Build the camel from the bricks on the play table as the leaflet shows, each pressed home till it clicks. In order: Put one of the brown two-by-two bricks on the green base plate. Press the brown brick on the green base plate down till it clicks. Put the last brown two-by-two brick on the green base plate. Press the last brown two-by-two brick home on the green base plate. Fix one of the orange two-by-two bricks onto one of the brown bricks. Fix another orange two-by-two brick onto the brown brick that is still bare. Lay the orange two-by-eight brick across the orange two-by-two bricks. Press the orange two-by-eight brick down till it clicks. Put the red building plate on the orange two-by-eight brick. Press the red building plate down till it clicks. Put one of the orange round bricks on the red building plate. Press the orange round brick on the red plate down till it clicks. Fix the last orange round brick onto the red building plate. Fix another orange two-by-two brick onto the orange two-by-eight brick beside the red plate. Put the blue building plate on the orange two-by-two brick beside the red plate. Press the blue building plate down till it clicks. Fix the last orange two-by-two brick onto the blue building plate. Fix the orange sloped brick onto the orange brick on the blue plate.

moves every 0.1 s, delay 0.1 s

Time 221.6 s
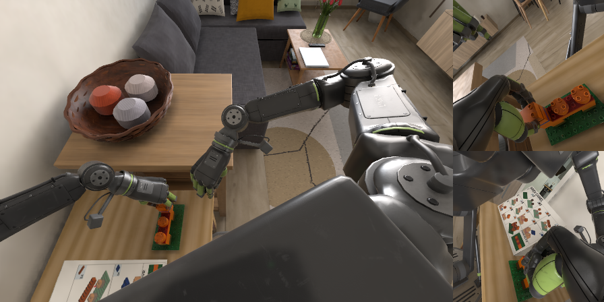C558 R486626292486594470447467422000t521544580i517548625m506543574r490540567l478539560e573566333 L444650291499600499400499498026t515476624i524435625m506435625r490458556l478458551e377577240 E474558

hold
L500503499
L500505499
L500507499
L500509499
L500509499e502502503
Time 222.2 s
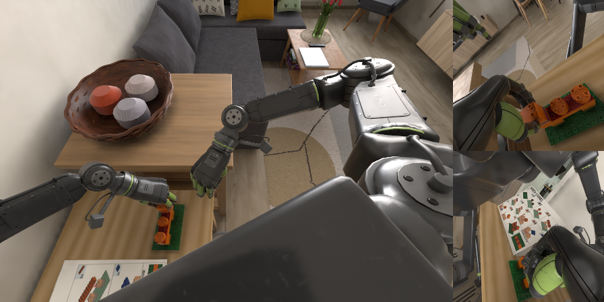C558 R486626292486594470447467422000t521544580i517548625m506543574r490540567l478539560e573566333 L444651291499600500400499498026t515476624i524435625m506435625r490458556l478458551e377577240 E474558

L500510498
L500510498
hold
hold
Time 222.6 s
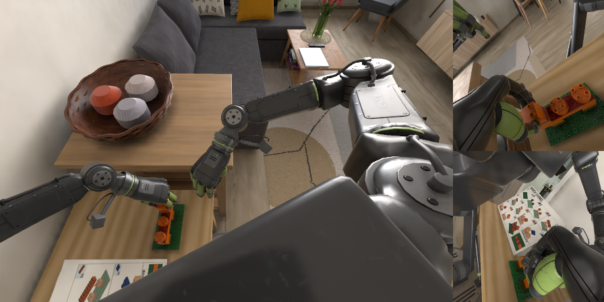C558 R486626292486594470447467422000t521544580i517548625m506543574r490540567l478539560e573566334 L444652292499600500400499498026t515477624i523436625m506436624r490458556l478458551e377577241 E474558

hold
L499503498t501487497i499506498m500505498
L499499498t499500500i500501500m500501500
L500499498t500502500i500498500m500498500
L500498498t500504500i500496500m500496500
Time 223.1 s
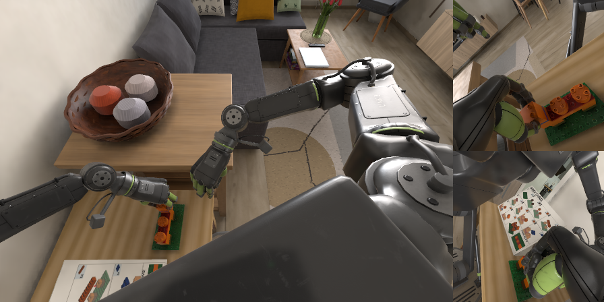C558 R486626292486594470447467422000t521544580i517548625m506543574r490540567l478539560e573566333 L444651291499600499400499498029t515478624i524435625m506435624r490458556l478458551e377577240 E474558

L500491498t500509500i500487500m500488500r500501502l500501501
L500482499t500520500i500476500m500477501r501503503l501502505
L497475497t500515500i500481500m500481501r500502506l500501503
L493470492500499500500t500508500r500501504l501502503
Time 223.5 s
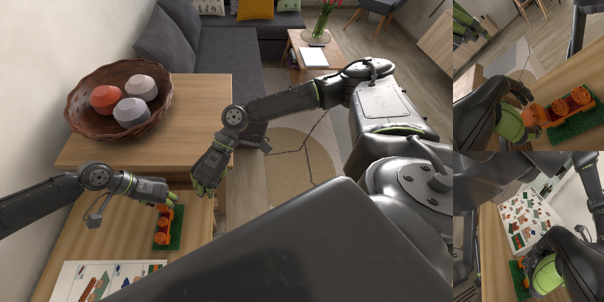C558 R486626292486594470447467422000t521544580i517548625m506543574r490540567l478539560e573566333 L444646291499600499400499498061t515492625i524416626m507417625r490460559l478460554e375574239 E474558

L486467485500498500500r500500503l501502503
L481466477500497500500r500500502e486477470
L479467473500497500500r500500502l500500502
L479468471500497500500r500500502l500500502
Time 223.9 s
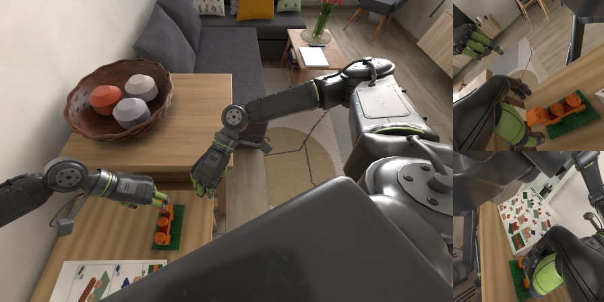C558 R486626292486594470447467422000t521544580i517548625m506543574r490540567l478539560e573566333 L437632283499600500400499494071t515496625i524411625m507411625r490460563l479462557e370564225 E474558

L479468471500497500500r500500502
L480469472499497500500l500500501
L482473475499497500500r500499501
L486478480
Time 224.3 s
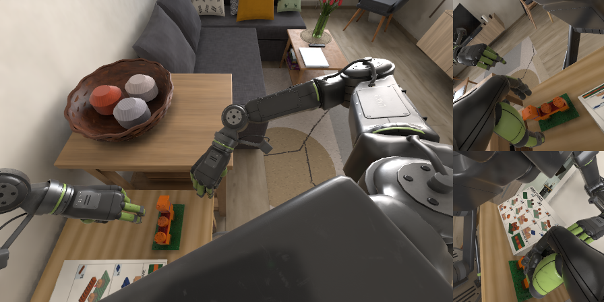C558 R486626292486594470447467422000t521544580i517548625m506543574r490540567l478539560e573566333 L429620272499600500401499490071t515496625i524411625m507411625r490460565l479462559e368559211 E474558

L493487489r500500501
L498495497
hold
hold
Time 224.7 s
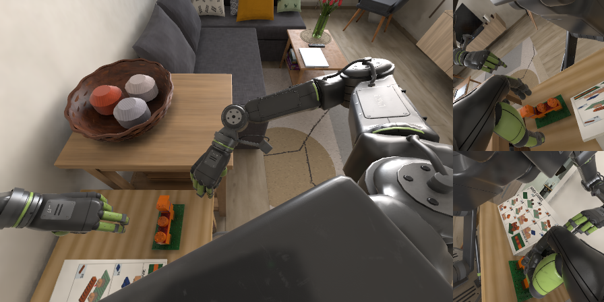C558 R486626292486594470447468422000t521544580i517548625m506543574r490540567l478539560e573566334 L425614267499600500401499489071t515496625i524411625m507411625r490460566l478461559e368556202 E474558

hold
hold
hold
L502499498
hold
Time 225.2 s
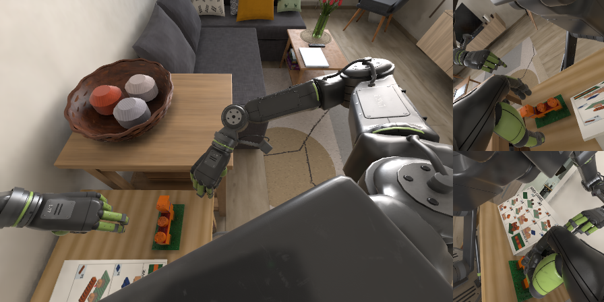C558 R486626292486594470447467422000t521544580i517548625m506543574r490540567l478539560e573566333 L425614267499600500401499489071t515496625i524411625m507411625r490460566l478461559e368556202 E474558

hold
hold
hold
hold
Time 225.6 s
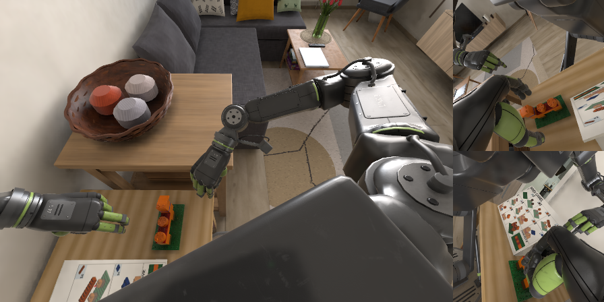C558 R486626292486594470447467422000t521544580i517548625m506543574r490540567l478539560e573566333 L425614267499600500401499489071t515496625i524411625m507411625r490460566l478461559e368556202 E474558

hold
hold
hold
hold
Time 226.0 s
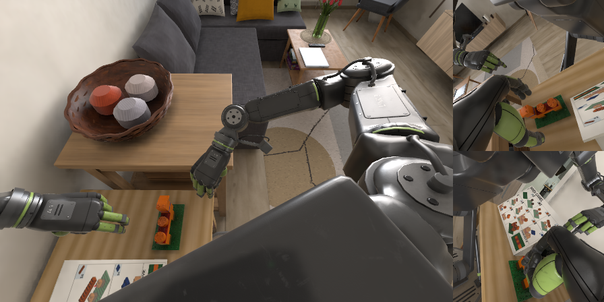C558 R486626292486594470447467422000t521544580i517548625m506543574r490540567l478539560e573566333 L425614267499600500401499489071t515496625i524411625m507411625r490460566l478461559e368556202 E474558

done
